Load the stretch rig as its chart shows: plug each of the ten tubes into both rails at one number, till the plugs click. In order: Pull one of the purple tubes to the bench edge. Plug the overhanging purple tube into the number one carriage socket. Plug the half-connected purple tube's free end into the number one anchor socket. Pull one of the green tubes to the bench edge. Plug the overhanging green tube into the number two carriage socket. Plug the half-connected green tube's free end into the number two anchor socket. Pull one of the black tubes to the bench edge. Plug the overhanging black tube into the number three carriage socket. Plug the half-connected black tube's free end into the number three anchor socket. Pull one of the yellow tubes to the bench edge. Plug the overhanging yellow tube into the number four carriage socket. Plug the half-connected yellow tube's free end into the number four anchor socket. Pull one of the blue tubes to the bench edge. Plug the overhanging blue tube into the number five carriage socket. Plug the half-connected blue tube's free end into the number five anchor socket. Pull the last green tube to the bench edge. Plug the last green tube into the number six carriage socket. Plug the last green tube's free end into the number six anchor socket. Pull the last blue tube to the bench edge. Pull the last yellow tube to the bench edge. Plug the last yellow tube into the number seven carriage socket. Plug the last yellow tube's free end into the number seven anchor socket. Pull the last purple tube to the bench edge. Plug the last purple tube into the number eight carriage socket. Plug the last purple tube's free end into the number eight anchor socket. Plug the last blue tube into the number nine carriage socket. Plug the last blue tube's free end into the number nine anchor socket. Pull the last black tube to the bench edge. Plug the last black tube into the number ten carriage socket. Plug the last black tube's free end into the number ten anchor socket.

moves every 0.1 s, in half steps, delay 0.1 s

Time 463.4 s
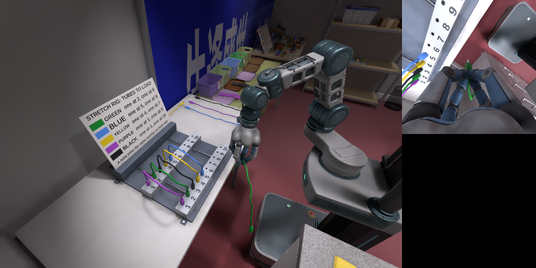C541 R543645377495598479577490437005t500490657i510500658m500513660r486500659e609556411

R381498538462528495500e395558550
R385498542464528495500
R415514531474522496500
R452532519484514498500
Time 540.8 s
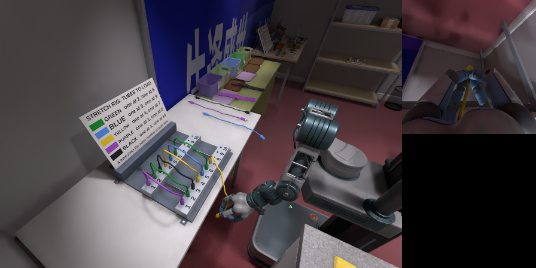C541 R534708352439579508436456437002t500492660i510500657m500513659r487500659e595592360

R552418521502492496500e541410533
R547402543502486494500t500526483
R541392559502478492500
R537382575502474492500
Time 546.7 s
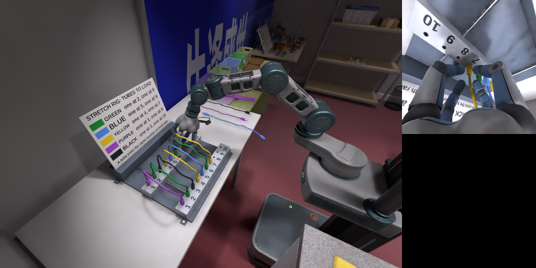C541 R481656414467594491455476414035t500474658i526500658m500528657r473500657e571575416

R500498498
Rm500501500
R502496500m500499500
R504492504
R510482510m500498501
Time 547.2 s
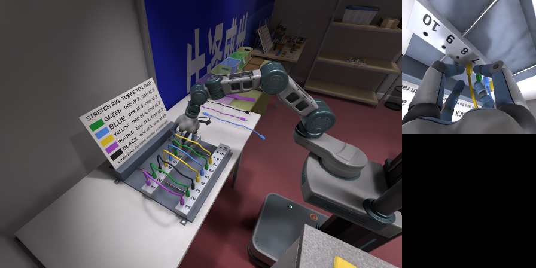C541 R481656414467594491455476414037t500473658i526500658m500529657r473500657e572574416

R516472514
R524464520m500499501e526482514
R532458521500500502500m500499500e540478517
R550450519498498506500
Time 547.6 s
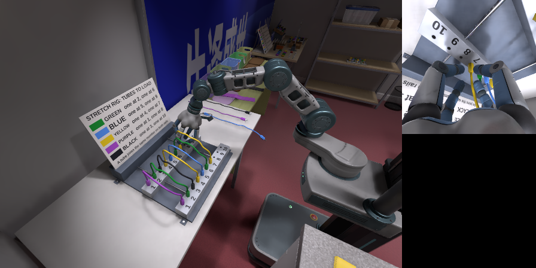C541 R485650417467594491455476414036t500473658i526500658m500528658r473500657e577571418

R574442515494496514500m500498500
R594438514492494518500m500499500
R608436514490492522500
R610436510490492522500
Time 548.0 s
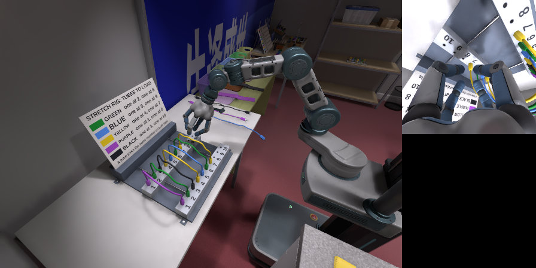C541 R498640420459590488459470414034t500473658i526500658m500526658r473500657e594561422

R606438508490492522500
R586450505492494518500
R560466503494494512500
R532482501
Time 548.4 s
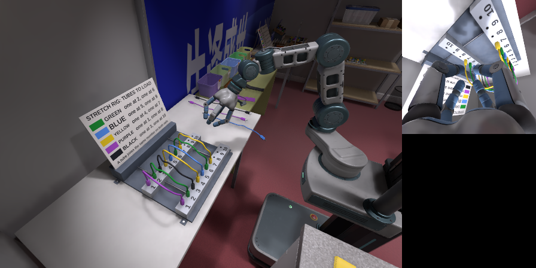C541 R520626422444581480470458414034t500473658i526500658m500526658r473500657e625551424

R512494502
hold
R500502500500500500500
hold
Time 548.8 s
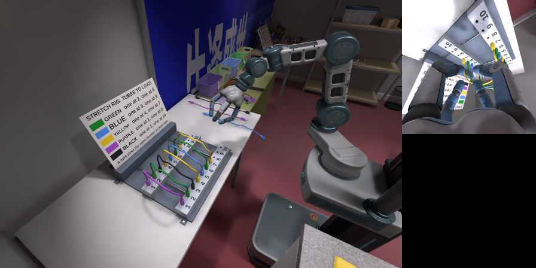C541 R523625422444580479472457414034t500473658i526500658m500526658r473500657e626551425

hold
Ri501500500m500501500
R500500502t500491503i514500504m500510503r487500504
Rt500469506i544500505m500531506r456500506
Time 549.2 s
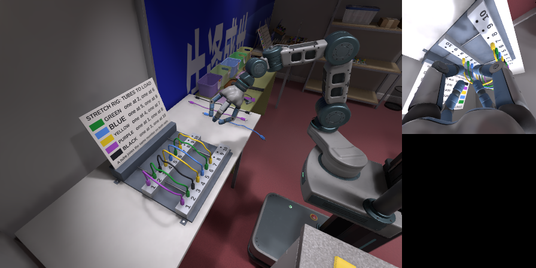C541 R523625422444580479472457414038t500472659i529500659m500528658r471500658e626551425

Rt500452503i573500495m500553503r426500495
Rt500446496i579500480m500555497r421500480
Rt500463494i557500476m500540494r444500476
Rt500481495
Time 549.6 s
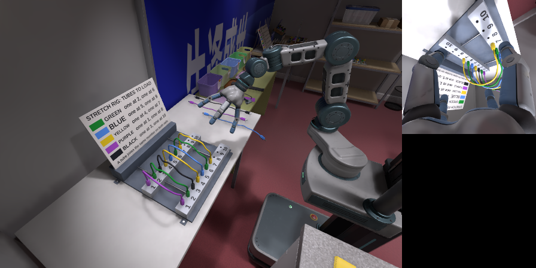C541 R523625422444580479472457414154t500413659i611500649m500585660r389500649e626551425

R500500498i513500489r487500489
hold
R500500500t500506500m500495499r497500497
R506504508500500498500t500512500i501500499m500489499
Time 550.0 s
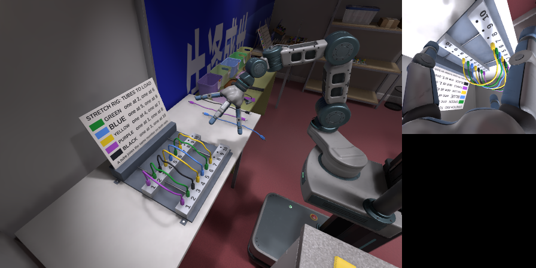C541 R523625422444580479472457414160t500407657i624500639m500593658r377500639e626551425

R512510518502500496500t500512500
R523518534504502494500t500511500m500489500
R531526545504502492500t500511500m500488500
R537530553506504490500t500511500m500488500
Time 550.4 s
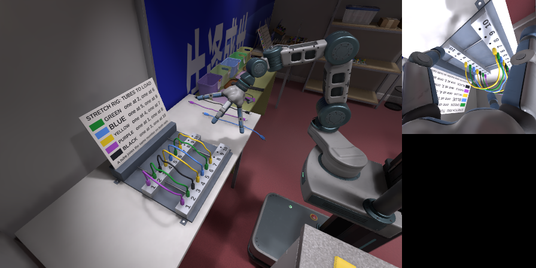C541 R527627426446582481470460414138t500422658i624500638m500580658r376500638e627551425

R539532557506504488500t500511500m500489500
R541532557506504488500t500511500m500489500
R541532557506502488500t500511500m500488500
R541532559506502488500t500511500m500489500
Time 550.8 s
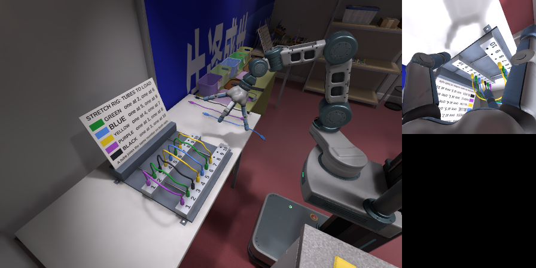C541 R536635440453587486464467413106t500439658i624500638m500564658r376500638e629551429

R539534559506504488500t500511500m500489500
R539534559508504488500t500512500m500488500
R541532557508504488500t500512492m500488500
R541532557508504488500t500513481m500488491
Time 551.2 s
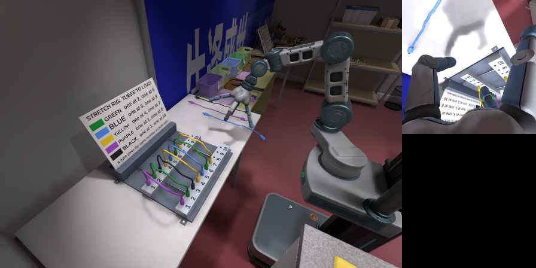C541 R544641451460591490461473412082t500451658i624500638m500552658r376500638e629552431

R541534557506504488500t500513472m500488481
R539532559506504488500t500511478m500487471
R539532559508504488500t500510488m500488477
R539532557508502488500t500510497m500489487
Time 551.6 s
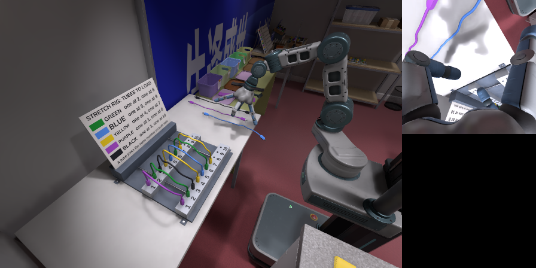C541 R553649465468595496456481412045t500470628i624500638m500534632r376500638e629554436

R541534557508504488500t500505499m500490495e500516522
R541534557508504488500t500500499m500498498
R541532557508504490500t500503498i498500502m500495497r502500502
R539532557508504490500t500502500i500500499m500497500r499500500
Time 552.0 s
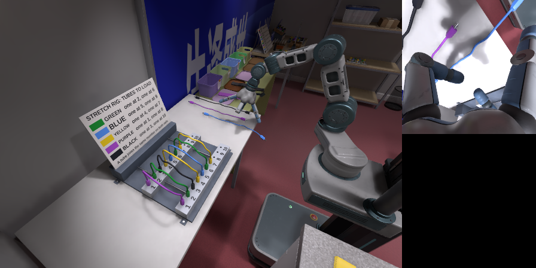C541 R562656477476597501453489413033t500475627i624500638m500527627r376500638e628557440

R539534557508504488500t500503498i498500502m500495497r502500502
R539532555508504488500t500505496i495500505m500491494r506500505
R535528551506502490500t500501500i501500500m500498499r501500500
R527522540506502494500t500503499i497500502m500497499r503500503
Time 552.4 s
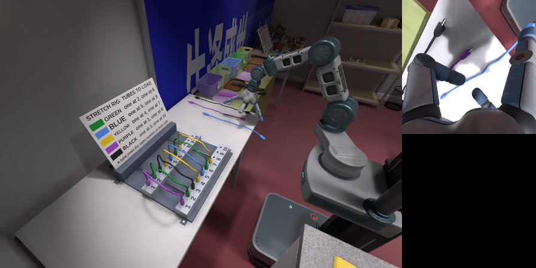C541 R570663489484599506450497413021t500479625i621500641m500519623r380500642e627560445

R516514526504502496500t500498502i503500497m500504504r496500496
R506506510t500498502
Rm500503503
R500500500
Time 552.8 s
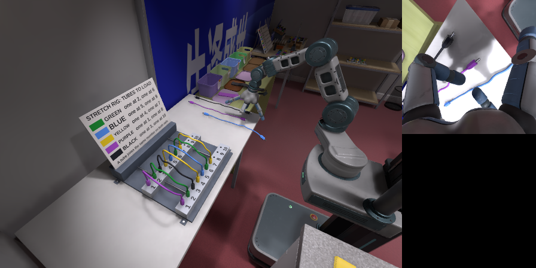C541 R573665492486599507450499414026t500477627i623500639m500522627r376500638e626561447

Ri501500499
hold
R500504500
R502512500
R504528498
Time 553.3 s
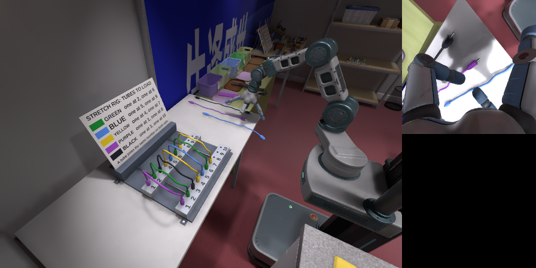C541 R573666492486599508450499414026t500477627i624500638m500523627r376500638e626561447

R506546498
R506556498
R506558498502502500500
R504550498
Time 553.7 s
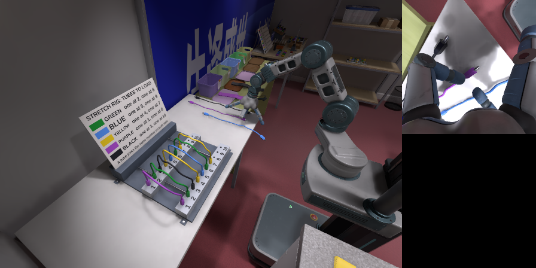C541 R574677492486599508449500414026t500477627i624500638m500523627r376500638e623565450

R502538498
R500524498500500500500
hold
R500502500
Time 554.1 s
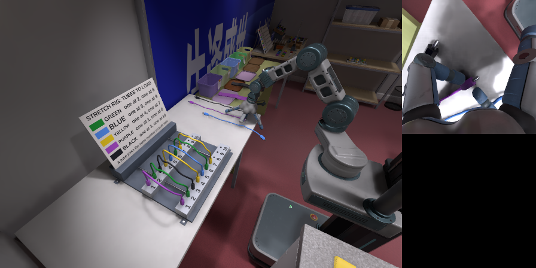C541 R574682491486599508449500414026t500477627i624500638m500523627r376500638e621567451

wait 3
Rt500505500m500495500
hold
Rt500505500m500495500
Rt500505500m500495500
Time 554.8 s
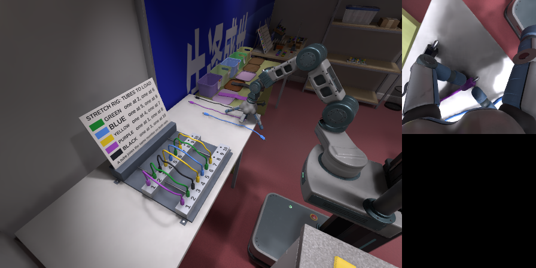C541 R574682491486599508449500414018t500482627i624500638m500519627r376500638e621567452

Rt500505500m500495500
Rt500505500m500495500
Rt500505500m500495500
Rt500501498i499500501m500499498
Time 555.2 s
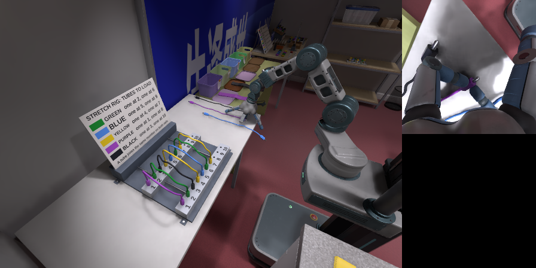C541 R574682491486599508449500414008t500487628i624500638m500514628r376500638e621567452

Rt500501497i496500504m500497496r503500503
Ri494500505m500496495r506500505
Rt500504498i493500506m500494496r507500506
Ri493500505r507500505
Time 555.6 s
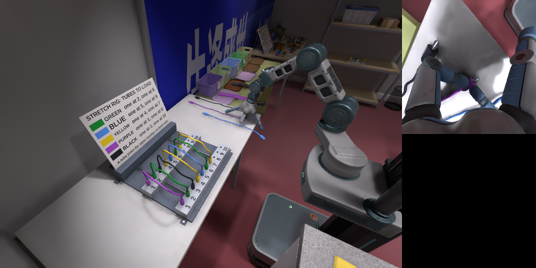C541 R574682491486599508449500414009t500486627i620500642m500514627r380500642e621568452

Rt500505497i493500505m500494496r507500505
Ri493500505m500493494r507500505
R500496500i493500505r507500505
R500488500i493500505r507500505
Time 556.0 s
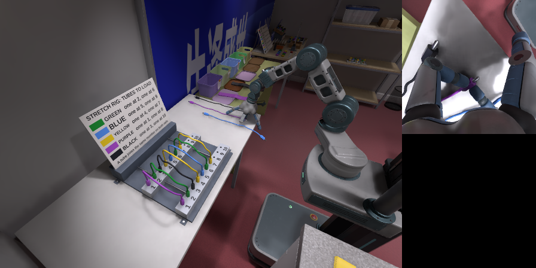C541 R574682491486599508449500414008t500487628i612500648m500514628r387500647e621567451

R502476498i493500504r507500505
R506462496i493500504r507500504
R522462490500500502500
R544476483502498504500i494500503
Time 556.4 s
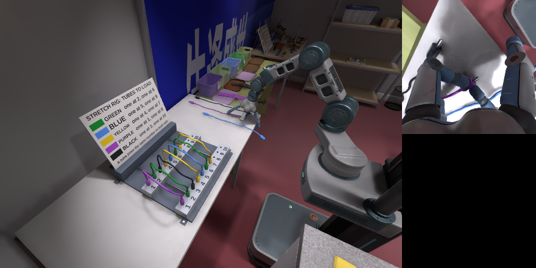C541 R575678491486599508449500414008t500487628i604500652m500514628r394500652e623565450

R564494477502498504500r504500502
R576504473502498506500i496500502r505500502
R579508469502498506500
R581508469504500506500r504500502
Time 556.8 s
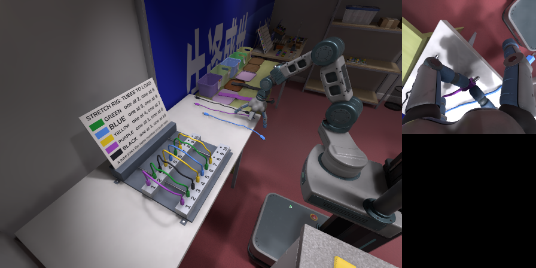C541 R588675486482598510450500413008t500487628i598500655m500514628r400500654e637558444

R575510469504500506500e560486477
R568514471502498504500
R560518473500498502500
R546520477
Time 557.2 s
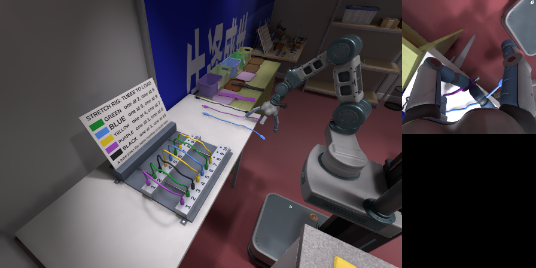C541 R602677480478597513450500413008t500487628i598500656m500514628r402500656e645556441

R534518481
R522514488
R512508494
R504504498500500500500
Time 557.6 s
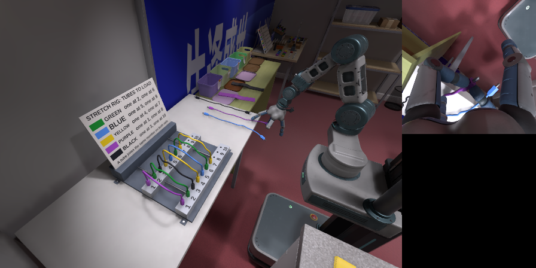C541 R610681476478597512451500413008t500487628i598500656m500514628r402500656e649556441

hold
R500500500
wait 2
Rt500500497i507500496m500497496r494500497
Rt500493499i515500491m500505499r485500491
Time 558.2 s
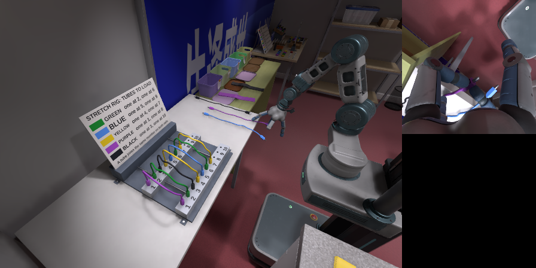C541 R610682476478597512451500413008t500487628i598500656m500514628r402500656e649556441

Rt500490499i519500488m500511500r480500487
Rt500489501i518500487m500512501r482500488
Ri514500489m500508501r488500491
Rt500497501i508500494r492500493
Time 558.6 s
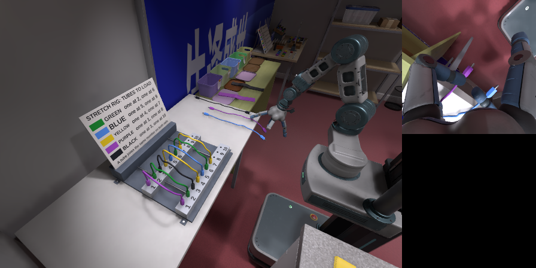C541 R610682476478597512451500413026t500478627i615500645m500522627r384500644e649556441

hold
Ri502500499r498500498
hold
R500498500
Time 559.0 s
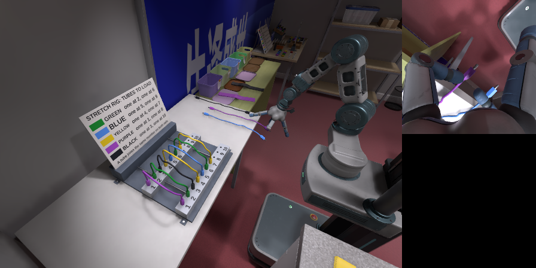C541 R610682476478597512451500413032t500474628i624500638m500526628r376500638e649556441

R500492500
R498484502498500498500
R494470504494500490500
R488458506490500482500
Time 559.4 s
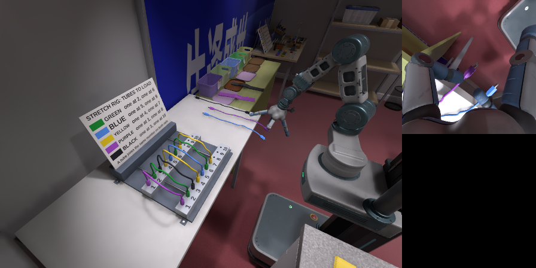C541 R610680476478597512451500413032t500474628i624500638m500526628r376500638e649556440

R486460506490500480500
R488470506492500484500
R494484504
R498494500498500496500
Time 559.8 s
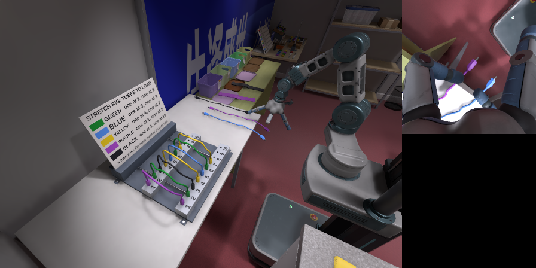C541 R608672477490599506451500413032t500474628i624500638m500526628r376500638e647554438

hold
R500500500
hold
Rt500498504i498500502m500502504r501500502
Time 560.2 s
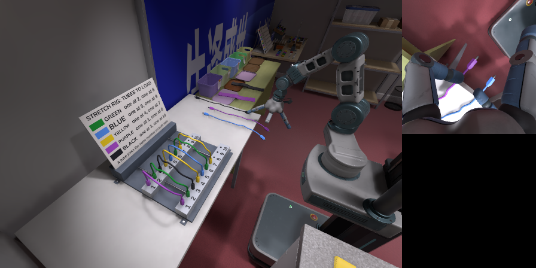C541 R608672477492600505451500413032t500474628i624500638m500526628r376500638e646554438

Rt500485519i491500507m500515519r508500507
Rt500464529i481500514m500540530r519500514
Rt500445524i474500516m500555525r526500516
Rt500452511i478500513m500548513r523500513
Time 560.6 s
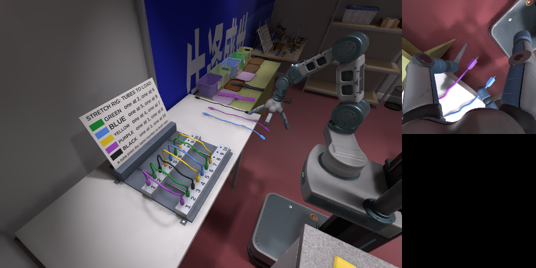C541 R608672477492600505451500413082t500449653i612500648m500550652r388500648e646554438

Ri486500507
Rt500487498m500517498
hold
hold
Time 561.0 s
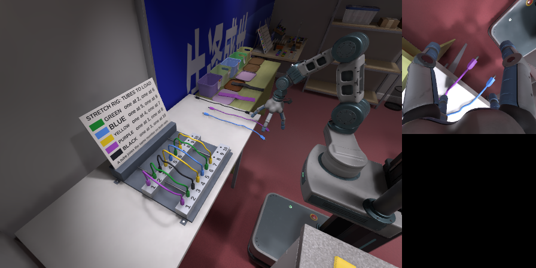C541 R608672477492600505451500413160t500408658i594500657m500591658r406500657e646554438

R498500502498506498500t500511499i487500500m500489499r513500500
R496500502496512496500t500512500m500489500
R494498502496516494500t500511500i489500500m500489500r511500500
R494498502496516492500t500511500i489500500m500489500r510500500
